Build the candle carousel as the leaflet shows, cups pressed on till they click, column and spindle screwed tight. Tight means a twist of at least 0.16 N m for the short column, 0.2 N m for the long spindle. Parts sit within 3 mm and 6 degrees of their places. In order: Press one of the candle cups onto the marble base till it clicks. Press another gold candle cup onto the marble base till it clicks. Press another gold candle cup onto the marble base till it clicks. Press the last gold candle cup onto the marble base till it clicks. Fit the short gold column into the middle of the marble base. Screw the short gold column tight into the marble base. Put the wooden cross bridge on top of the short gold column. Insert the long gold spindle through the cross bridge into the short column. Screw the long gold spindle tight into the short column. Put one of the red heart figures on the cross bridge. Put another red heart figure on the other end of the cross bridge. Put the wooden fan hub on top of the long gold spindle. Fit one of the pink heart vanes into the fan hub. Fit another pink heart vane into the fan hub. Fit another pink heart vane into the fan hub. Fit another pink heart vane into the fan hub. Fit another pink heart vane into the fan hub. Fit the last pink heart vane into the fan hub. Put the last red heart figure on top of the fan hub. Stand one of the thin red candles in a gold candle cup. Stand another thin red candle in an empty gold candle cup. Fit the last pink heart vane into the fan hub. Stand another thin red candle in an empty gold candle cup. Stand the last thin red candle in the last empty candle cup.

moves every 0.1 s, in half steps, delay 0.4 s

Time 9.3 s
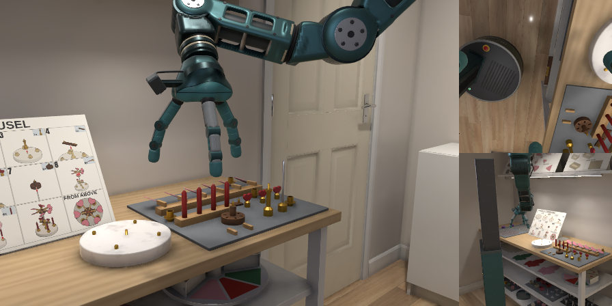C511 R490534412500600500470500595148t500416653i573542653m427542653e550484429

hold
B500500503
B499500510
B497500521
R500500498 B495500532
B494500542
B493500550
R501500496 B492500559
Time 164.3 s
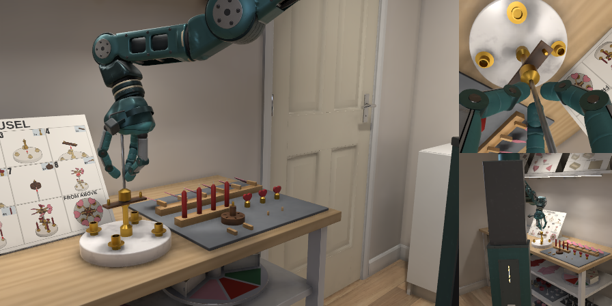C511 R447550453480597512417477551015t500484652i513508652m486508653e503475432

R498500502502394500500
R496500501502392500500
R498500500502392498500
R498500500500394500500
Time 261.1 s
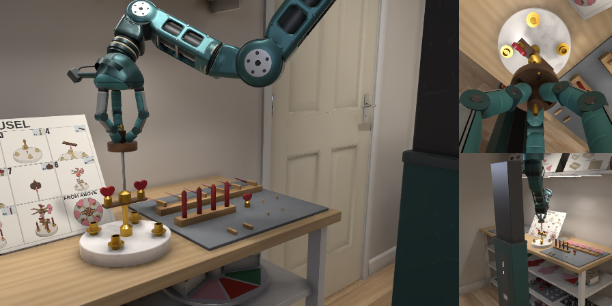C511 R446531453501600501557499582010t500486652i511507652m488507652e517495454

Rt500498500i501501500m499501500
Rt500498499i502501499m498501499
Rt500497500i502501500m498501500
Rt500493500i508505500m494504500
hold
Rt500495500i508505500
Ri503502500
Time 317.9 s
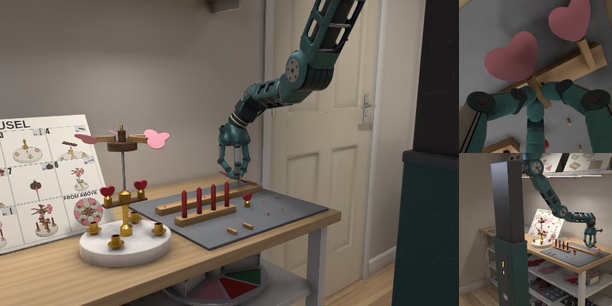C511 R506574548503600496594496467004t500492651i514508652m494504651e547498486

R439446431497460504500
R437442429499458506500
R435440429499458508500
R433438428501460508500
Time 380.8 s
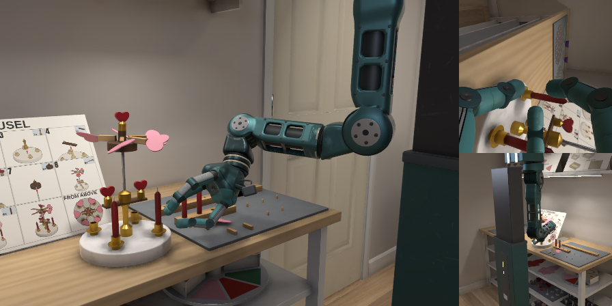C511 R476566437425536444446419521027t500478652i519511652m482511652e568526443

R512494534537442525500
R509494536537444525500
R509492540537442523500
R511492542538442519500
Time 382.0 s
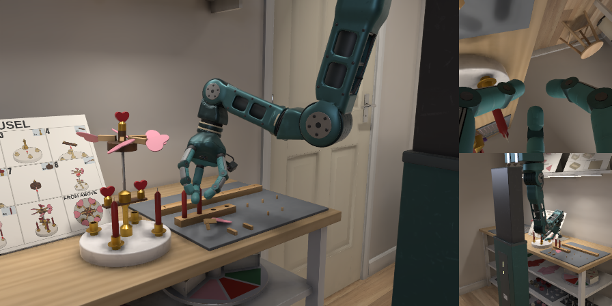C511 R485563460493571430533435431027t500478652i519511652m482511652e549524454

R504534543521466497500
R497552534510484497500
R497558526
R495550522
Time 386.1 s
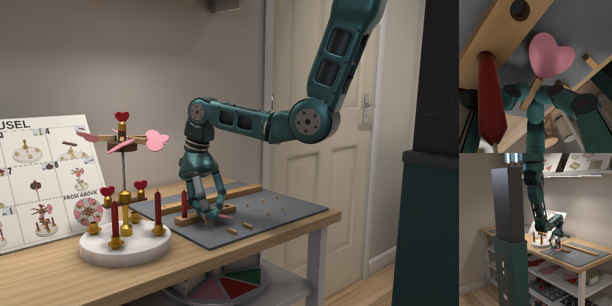C511 R490580478528590467571458444005t500484653i506504652m492505651e545523455

Ri492493494
R499490496494504499500i492493494
R495474489484512498500i493492495
R492458487476526497500i493492495
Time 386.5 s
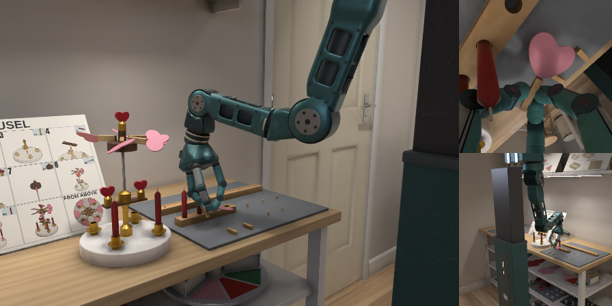C511 R490576478528590467571458444005t500484653i506504652m492505651e545523455

R488448486469538494500i493492495m504497498
R487446492467548490500i493492495m504497498
R485454504470558486500i493492495m503497498
R484464516472562482500i493492495m503497498
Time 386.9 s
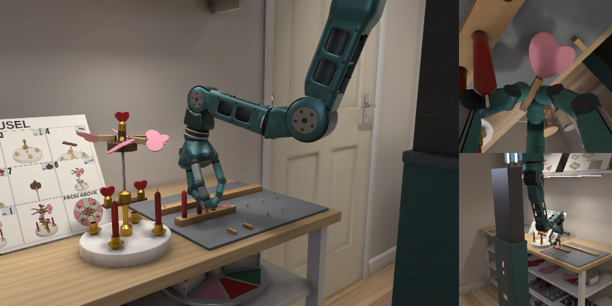C511 R490572476526587458567453443005t500484653i506504652m492505651e543522456

R485472524474564480500i493491495m503497498
R484478530475564478500t501511495i493491494m503497498
R483486534475564478500t501511495i493491494m503497498
R483492538477564479500t501511495i493491494m503497498
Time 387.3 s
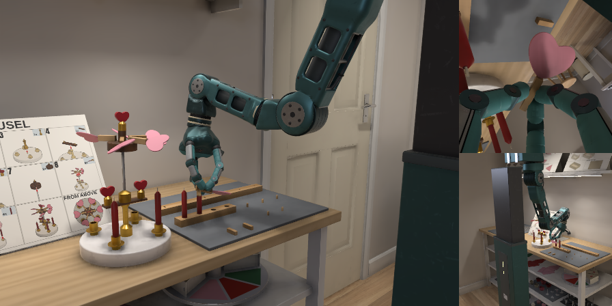C511 R486562474512573433540435435005t500484653i506504652m492505651e540520462

R484496542477564479500i493491494m503497498
R486500543477564479500i493491494m502497498
R484502544477564479500t501511494i494491494m502497498
R486506545475564478500t501511494i494491494m502497498
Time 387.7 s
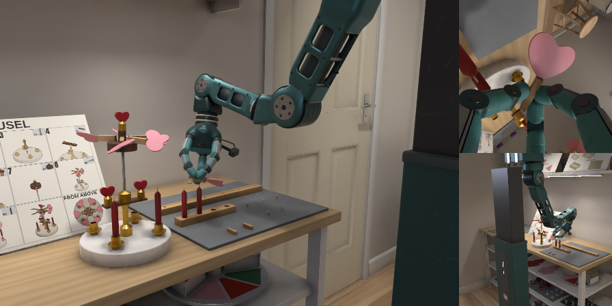C511 R483558479490561421503421438005t500484653i506504652m492505651e537517470

R488508547475564478500t501511495i494491495m502497499
R490512545475562478500t501511495i494491495m502498499
R490514545475562478500t501511495i494491495m502498499
R492516545475564476500t501511495i493491495m502497499
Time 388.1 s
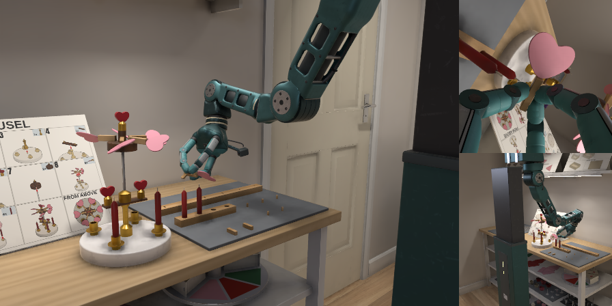C511 R478557490459550424462415464005t500484652i506504652m492505651e538515476

R494516546475564476500t501511495i493491495m502497499
R498516544475562476500t501511495i493491495m502497499
R500516544473562474500t501511495i494491495m502497499
R502516543473562474500i494491494m502497498
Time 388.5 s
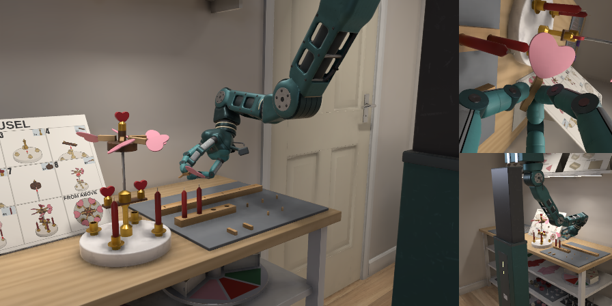C511 R475560500434546440441420503005t500484652i506504652m492505651e540513481

R505514541471562474500i494491494m502497498
R507512539471560472500t501511495i494491495m502497499
R509512540470558472500t501511495i494491495m501497499
R509510538470558472500t501511495i494491495m501497499
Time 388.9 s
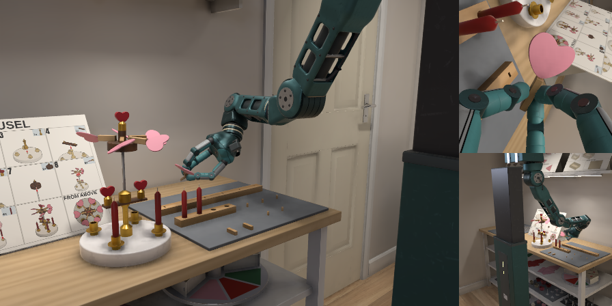C511 R474563510421551465438436546005t500484652i506504652m492505651e542513482

R511510536468558469500t501511495i493491495m502497499
R516508534468556467500t501511495i493491495m501497499
R518508535468556467500t501511495i493491495m501497499
R518508535468556467500t501511495i494491495m501497499
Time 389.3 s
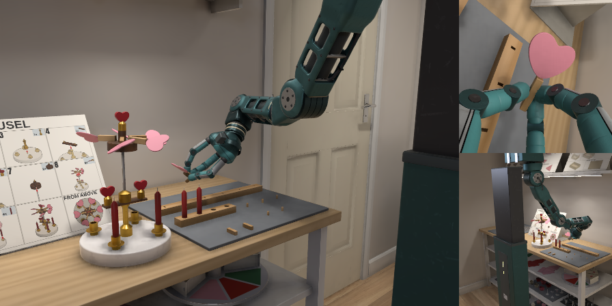C511 R475566519422562487456460580005t500484652i506504652m492505651e544514483

R518508533468556467500t501511495i494491495m501497499
R520506533470558468500t501511495i494491494m501497499
R520508531472558468500t501511495i493491494m501497499
R520508533474558470500t501511495i494491495m501497499
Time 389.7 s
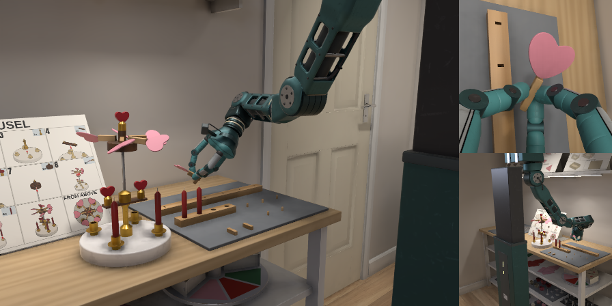C511 R479568526437577501488488599005t500484652i506504652m492505651e544512485

R520510531476560469500t501511495i494491495m501497499
R520510529478560469500t501511495i494491495m501497499
R519514527480556471500t501511495i494491495m501497499
R517518522483550476500t501511495i494491495m501497499
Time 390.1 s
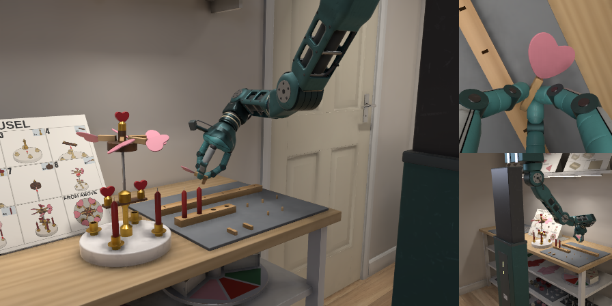C511 R482570533456589505523506597005t500484652i506504652m492505651e542510489

R514520518489540480500t501511495i494491495m501497499
R509516511494524487500t501511495i494491495m501497499
R503508504497510496500t501511495i494491495m501497499
R500502502500502500500t501511495i494491495m501497499
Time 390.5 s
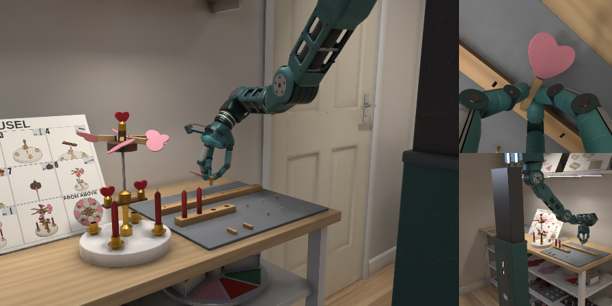C511 R487573539479598503563511577005t500484652i506504652m492505651e540506493

R500500500t501511495i494491495m501497499
Rt501511495i494491495m501497499
R511502495500500500500t501511495i494491495m501497499
R528504488t501511495i494491495m501497499
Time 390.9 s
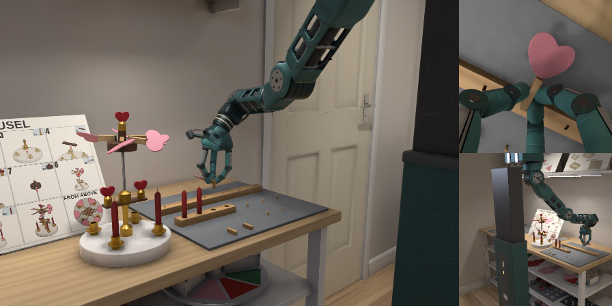C511 R490576542489599500578508562005t500484652i506504652m492505651e539503496

R534508484t501511495i494491495m501497499
R528512488t501511495i494491495m501497499
R515514494t501511495i494491495m501496499
R504516497498502498500t501511495i494491495m501496499
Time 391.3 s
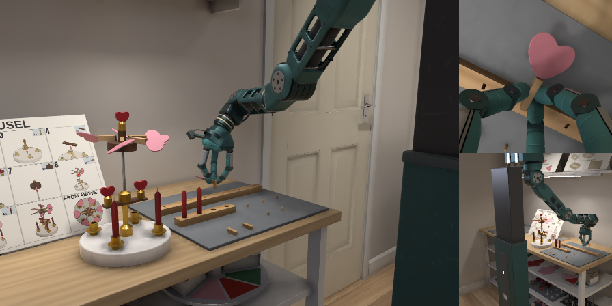C511 R491576541489599501578508562005t500484652i506504652m492505651e540504495

R500514500t501511495i494491495m501496499
Rt501511495i493491495m500496499
Rt501511495i494491495m500496499
Rt501511495i493491495m500496499
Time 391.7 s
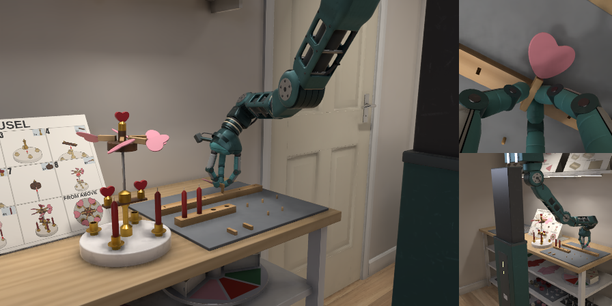C511 R496578539489599501578508562005t500484652i506504652m492505651e543508491

Rt501511495i493491494m500496499
R500504500t501511495i493491494m500496499
R500512500i494491494m500496499
R500512500t501512495i494491495m500496499
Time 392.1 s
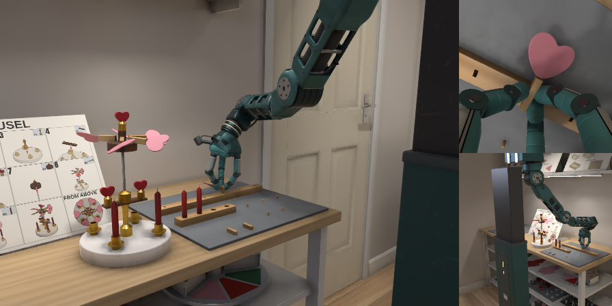C511 R496580539490599500579508561005t500484652i506504652m492505651e543508492

R500506500t501512495i494491495m500496499
R500502500t501511495i494491495m500496499
Rt501511494i494491495m500496499
Rt501511494i494491494m500496499
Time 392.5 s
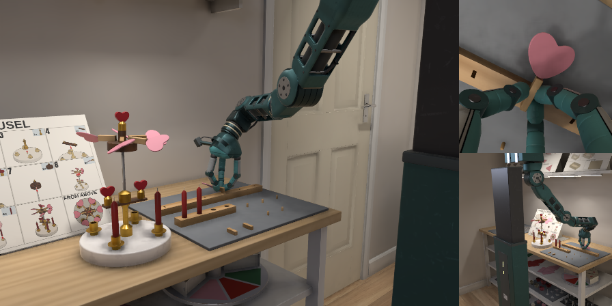C511 R496582539490599500579508561005t500484652i506504652m492505651e543508492

Rt500506498i497496498m500498500
R500500500t500500501i500500501m500500501
Rt500499500i501501500m499501500
Rt500499500i501501500m498501500
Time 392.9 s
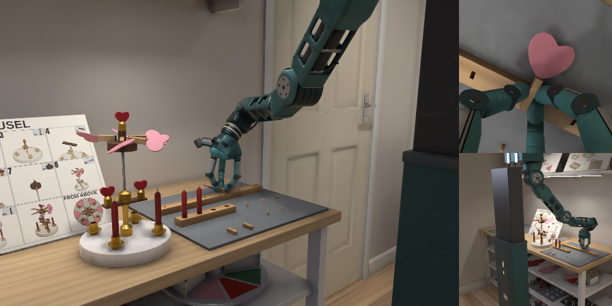C511 R496582539490599500579508561005t500484652i506504652m492505651e543507492

Rt500499499i502501499m497501499
Rt500498499i503502500m497502500
Rt500494499i511507500m492504501
hold
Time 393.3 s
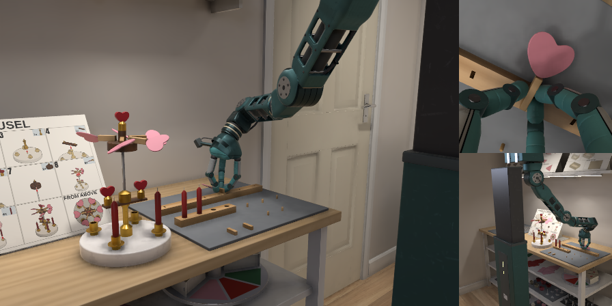C511 R496582539490599500579508561007t500482654i507504652m491505651e543507492

Rt500498500m492505502
Rt500502500i503502501m493504502
Rm493504502
Rm494504502
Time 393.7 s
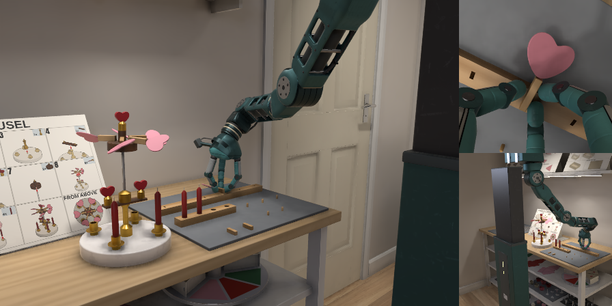C511 R496582539490599500579508561015t500479652i511506652m488507651e543507492

Rm494504503
hold
R502490498
R502474498m494503503
R500462500504494501500m499501501
